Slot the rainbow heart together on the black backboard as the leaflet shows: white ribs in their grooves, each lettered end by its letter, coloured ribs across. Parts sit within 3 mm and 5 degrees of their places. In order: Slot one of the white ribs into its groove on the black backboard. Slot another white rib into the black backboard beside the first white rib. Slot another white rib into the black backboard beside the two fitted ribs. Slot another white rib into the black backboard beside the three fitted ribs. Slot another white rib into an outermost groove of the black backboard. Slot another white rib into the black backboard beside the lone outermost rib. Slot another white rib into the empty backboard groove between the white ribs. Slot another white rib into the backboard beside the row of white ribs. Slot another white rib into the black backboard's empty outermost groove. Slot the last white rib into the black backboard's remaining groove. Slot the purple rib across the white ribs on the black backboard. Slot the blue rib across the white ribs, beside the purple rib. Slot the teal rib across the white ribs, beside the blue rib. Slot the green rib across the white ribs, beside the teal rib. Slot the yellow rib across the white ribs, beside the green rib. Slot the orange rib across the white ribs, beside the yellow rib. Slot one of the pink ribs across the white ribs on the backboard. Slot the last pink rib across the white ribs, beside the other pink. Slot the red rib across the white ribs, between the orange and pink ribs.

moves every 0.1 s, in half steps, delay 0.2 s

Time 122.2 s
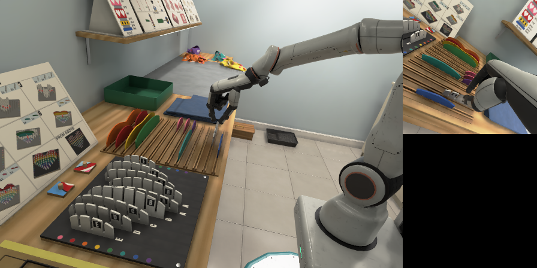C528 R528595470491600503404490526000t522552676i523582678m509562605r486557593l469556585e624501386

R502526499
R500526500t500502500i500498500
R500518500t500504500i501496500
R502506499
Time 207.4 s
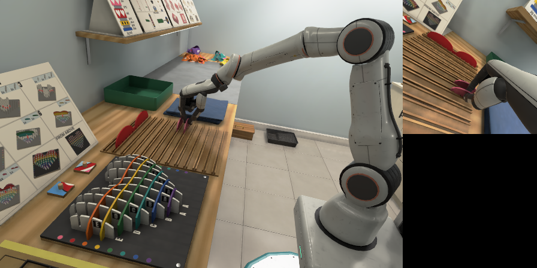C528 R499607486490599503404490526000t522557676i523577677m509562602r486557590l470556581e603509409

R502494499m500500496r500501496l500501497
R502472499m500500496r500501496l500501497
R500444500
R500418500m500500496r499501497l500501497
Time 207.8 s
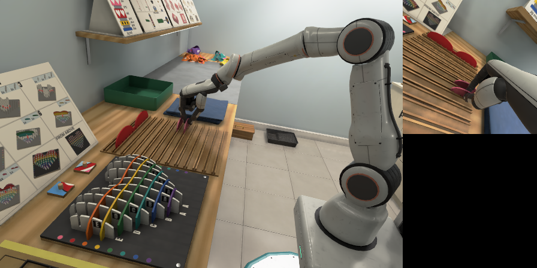C528 R499607486490599503404490526000t521558676i523577678m509562596r486558585l470558577e603509409

R498408494
R484420467m500501497r499502498
R467442437
R458466419499500498500
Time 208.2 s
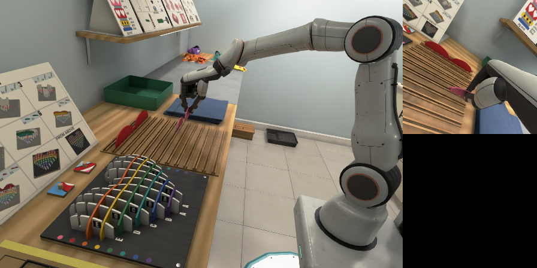C528 R499592486490599503404489526000t521558676i523577678m509562591r486559581l469559573e606507406

R455482411t502512496m500501499r500502499l500500499
R452492408
R454498407
R453496410
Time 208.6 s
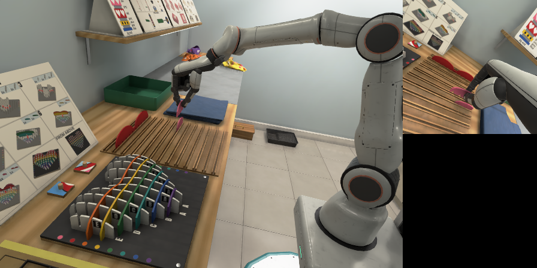C528 R490583470490599503404490526000t521558676i523577678m509563590r486560580l469559573e607505399

R453496410
R452500408
R453500410
R453498410
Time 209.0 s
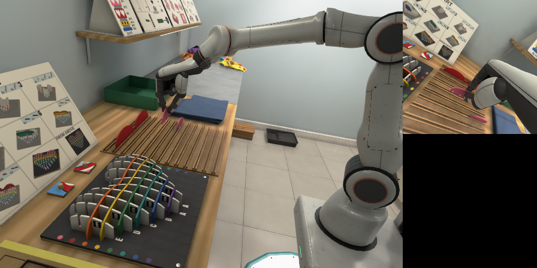C528 R479583449490600503404490526000t522558676i523577678m509564589r486561580l469559572e607504394

R453496410
R455498409
R453498410
R453500410
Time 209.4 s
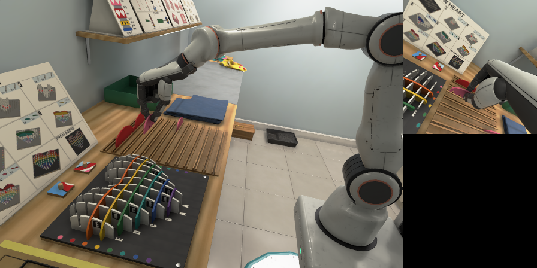C528 R469583429490600502404490526000t522558676i523577678m509564589r486561580l469559572e604504391

R455506411
R457512415
R461518424
R475524448
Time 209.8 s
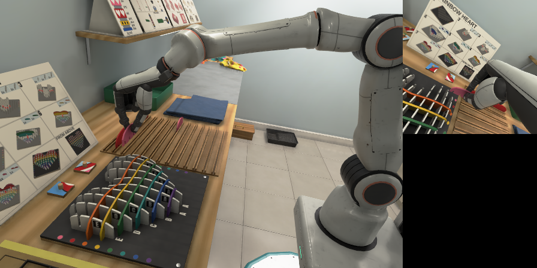C528 R458583409491600502404490526000t522558676i523577678m509564589r486561580l469559572e598506388

R488526474498500501500
R497518492
R502504499
hold
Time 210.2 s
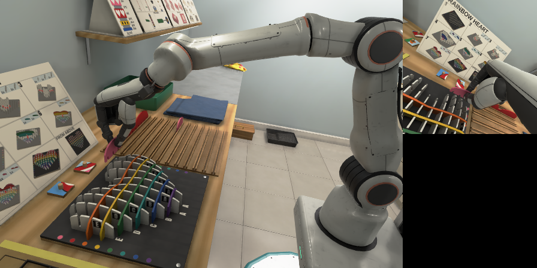C528 R451589397491600502404491526000t522558676i523577678m509564589r486561580l469559572e592508386

hold
hold
hold
R502496503
hold
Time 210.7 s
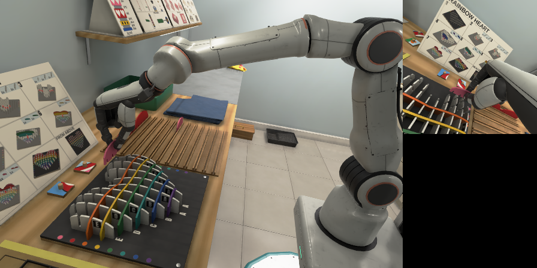C528 R451590397490600502404490526000t522558676i523577678m509564589r486561580l469559572e592508386

R502496503
hold
hold
hold
R503504500
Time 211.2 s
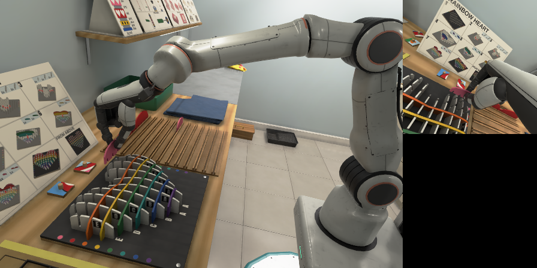C528 R451589397490600502404490526000t522558676i523577678m509564589r486561580l469559572e592508386

R503510500
R503514500
R503514500502502499500
R506516501
R503520500
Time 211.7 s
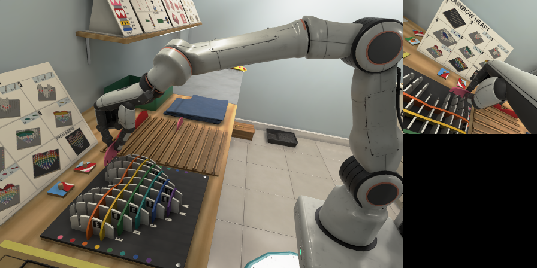C528 R451591397490600502404490526000t522558676i523577678m509564589r486561580l469559572e591508386

R503524500
R503526500
R503526500
R503526500
